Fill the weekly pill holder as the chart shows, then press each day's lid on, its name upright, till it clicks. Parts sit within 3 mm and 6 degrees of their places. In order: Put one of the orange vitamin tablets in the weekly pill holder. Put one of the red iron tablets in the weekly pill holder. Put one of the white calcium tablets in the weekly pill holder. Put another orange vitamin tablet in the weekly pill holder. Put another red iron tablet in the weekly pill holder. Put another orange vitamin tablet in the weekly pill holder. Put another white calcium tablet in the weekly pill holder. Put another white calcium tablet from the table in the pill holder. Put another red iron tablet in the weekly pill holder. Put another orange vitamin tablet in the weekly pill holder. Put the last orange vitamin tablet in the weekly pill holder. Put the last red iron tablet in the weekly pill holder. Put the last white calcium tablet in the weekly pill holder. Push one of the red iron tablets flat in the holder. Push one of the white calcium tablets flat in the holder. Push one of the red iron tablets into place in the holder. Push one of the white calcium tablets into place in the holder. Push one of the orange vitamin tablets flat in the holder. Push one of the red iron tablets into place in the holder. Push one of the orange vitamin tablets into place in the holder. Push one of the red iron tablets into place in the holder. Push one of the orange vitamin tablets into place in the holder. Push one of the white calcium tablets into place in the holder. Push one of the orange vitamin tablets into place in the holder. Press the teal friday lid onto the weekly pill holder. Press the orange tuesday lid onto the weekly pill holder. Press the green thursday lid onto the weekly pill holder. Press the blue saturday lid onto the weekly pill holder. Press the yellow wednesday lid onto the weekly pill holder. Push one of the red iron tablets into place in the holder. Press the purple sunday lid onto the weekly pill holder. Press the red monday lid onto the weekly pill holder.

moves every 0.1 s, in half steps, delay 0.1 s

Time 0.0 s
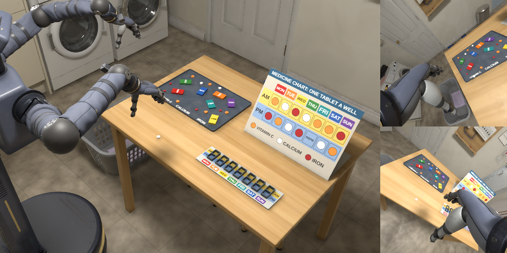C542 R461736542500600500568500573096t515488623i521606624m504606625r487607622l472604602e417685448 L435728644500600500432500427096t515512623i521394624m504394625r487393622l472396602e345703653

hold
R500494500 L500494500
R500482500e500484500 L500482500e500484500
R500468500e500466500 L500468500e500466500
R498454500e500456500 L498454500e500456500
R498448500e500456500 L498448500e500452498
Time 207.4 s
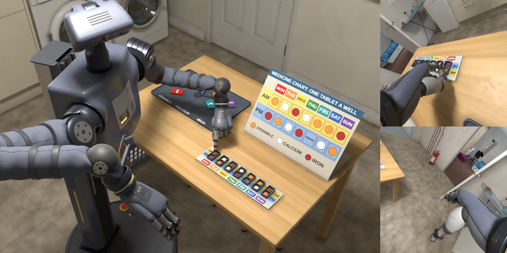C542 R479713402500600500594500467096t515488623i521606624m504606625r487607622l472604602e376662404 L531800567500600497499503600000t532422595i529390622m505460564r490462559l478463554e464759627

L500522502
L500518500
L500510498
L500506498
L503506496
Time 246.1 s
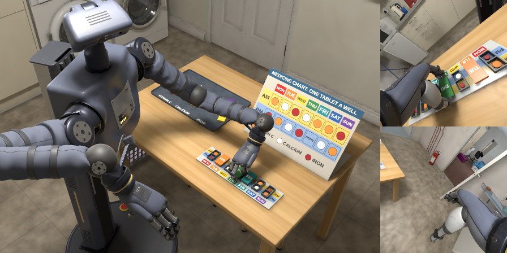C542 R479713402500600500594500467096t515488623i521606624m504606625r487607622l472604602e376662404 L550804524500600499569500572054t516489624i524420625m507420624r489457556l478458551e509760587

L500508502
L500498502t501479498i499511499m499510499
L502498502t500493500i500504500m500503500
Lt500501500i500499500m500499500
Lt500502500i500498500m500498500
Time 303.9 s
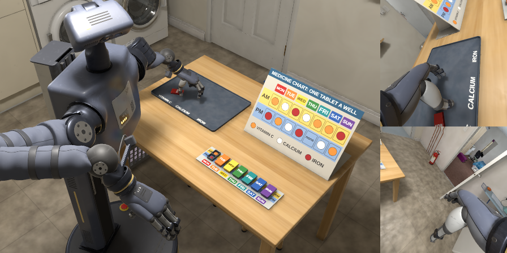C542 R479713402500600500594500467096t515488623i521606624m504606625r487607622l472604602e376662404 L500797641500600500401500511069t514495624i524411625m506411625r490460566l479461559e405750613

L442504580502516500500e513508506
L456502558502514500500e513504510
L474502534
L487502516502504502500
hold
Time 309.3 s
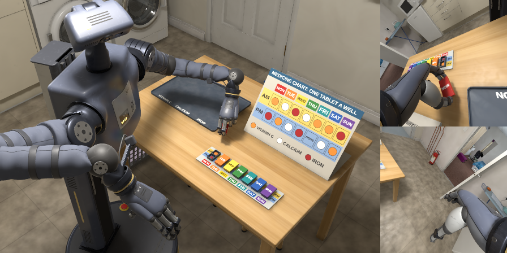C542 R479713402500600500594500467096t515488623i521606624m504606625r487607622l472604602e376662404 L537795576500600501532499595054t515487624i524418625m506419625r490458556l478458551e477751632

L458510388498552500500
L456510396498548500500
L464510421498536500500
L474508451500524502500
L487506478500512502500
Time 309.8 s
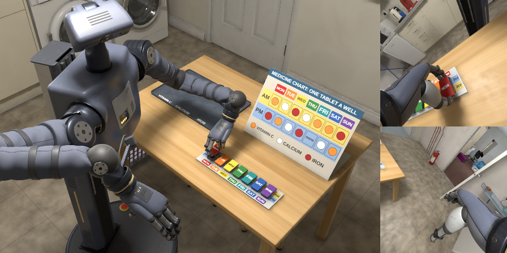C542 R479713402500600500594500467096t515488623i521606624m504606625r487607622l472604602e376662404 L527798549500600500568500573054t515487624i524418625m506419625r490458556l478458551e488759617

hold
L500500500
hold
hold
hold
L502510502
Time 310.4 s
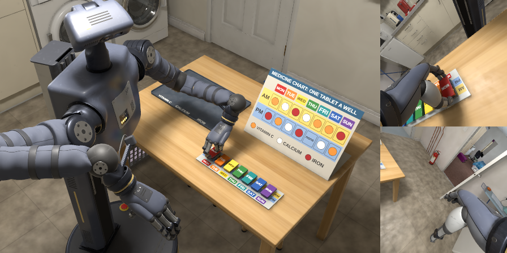C542 R479713402500600500594500467096t515488623i521606624m504606625r487607622l472604602e376662404 L526798548500600500570500571054t515487624i524418625m506419625r490458556l478458551e489760615

L501520504
L500518502
L500514500
L500514500
L498514500
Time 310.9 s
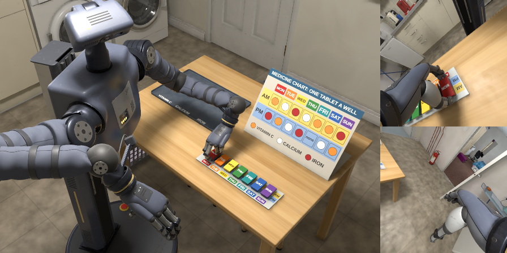C542 R479713402500600500594500467096t515488623i521606624m504606625r487607622l472604602e376662404 L526802548500600500570500571054t515487624i524418625m506419625r490458556l478458551e489761614

L500516500
L500522500500498500500
hold
L500518502
hold
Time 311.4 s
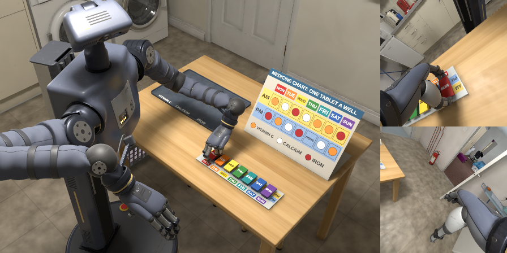C542 R479713402500600500594500467096t515488623i521606624m504606625r487607622l472604602e376662404 L526804548500600499570500572054t515488624i524419625m507419624r490458556l478458551e488761614

hold
L500506502
L500498502t502479497i499510499m499510499r500499500
L500498500t501493500i500503500m500503500
Lt500501500i500499500m500499500r500501500
Lt500502500i500498500m500498500r500501500
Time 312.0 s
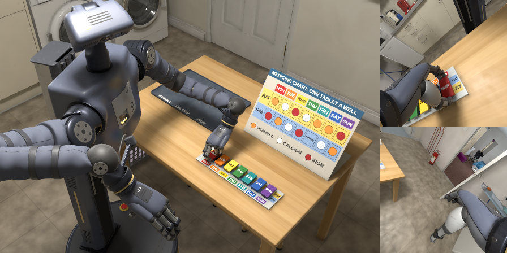C542 R479713402500600500594500467096t515488623i521606624m504606625r487607622l472604602e376662404 L526803548500600500570500572054t515488624i524419625m506419625r490457556l478458551e488761615

Lt500503500i500497500m500497500
Lt500504500i500496500m500496500
Lt500506500i500495500m500495500r500500503l500501503
Lt500504500r500501503
Lt501501500r500501507l501502506
Ll501501503
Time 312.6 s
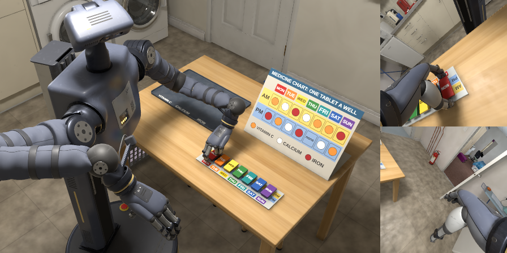C542 R479713402500600500594500467096t515488623i521606624m504606625r487607622l472604602e376662404 L526803548500600500570500572067t514495625i524413625m507413625r490458557l478459552e488761615

hold
Lr500500502l500500502
Lr500500502
hold
Lr500500502l500500502
L500498500
L500488500
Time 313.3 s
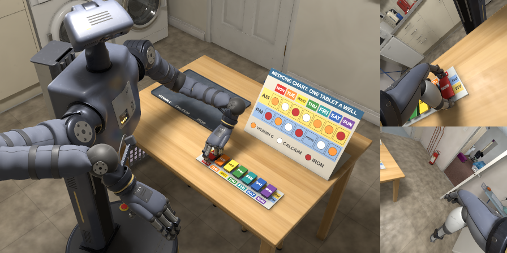C542 R479713402500600500594500467096t515488623i521606624m504606625r487607622l472604602e376662404 L526803548500600500570500572068t515495624i524412625m507412625r490459565l478461558e488761615

L500476502
L500462512
L498448526e507472532
L494430548e505448556
L491418569e497436568
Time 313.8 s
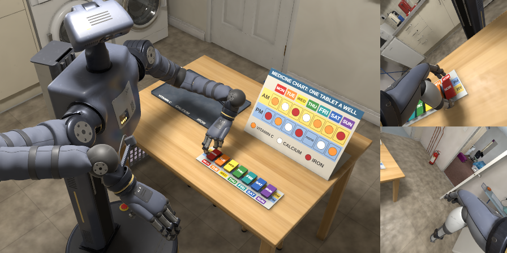C542 R479713402500600500594500467096t515488623i521606624m504606625r487607622l472604602e376662404 L526793552500600500570500572068t515495624i524412625m507412625r490459566l478461559e489758618

L490418584e491414582
L490424586e485404581
L493442566
L495466542
L497486520
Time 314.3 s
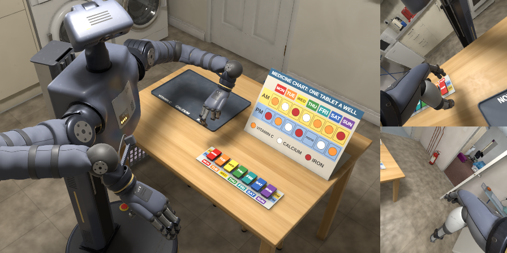C542 R479713402500600500594500467096t515488623i521606624m504606625r487607622l472604602e376662404 L523774571500600500570500572068t515495624i524412625m507412625r490459566l478461559e486737637

L499496506
hold
hold
hold
hold
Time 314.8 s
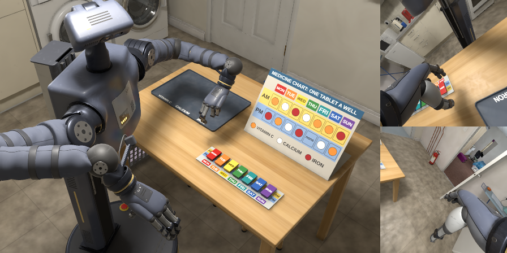C542 R479713402500600500594500467096t515488623i521606624m504606625r487607622l472604602e376662404 L523773573500600500570500572068t515495624i524412625m507412625r490459566l478461559e485734639

hold
hold
hold
hold
hold
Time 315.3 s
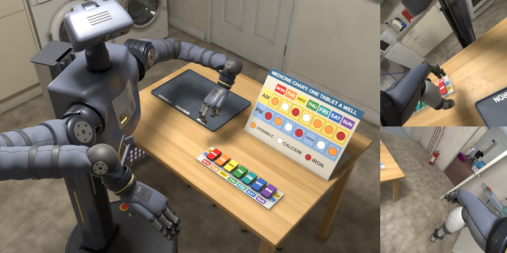C542 R479713402500600500594500467096t515488623i521606624m504606625r487607622l472604602e376662404 L523773573500600500570500572068t515495624i524412625m507412625r490459566l478461559e485734639

done
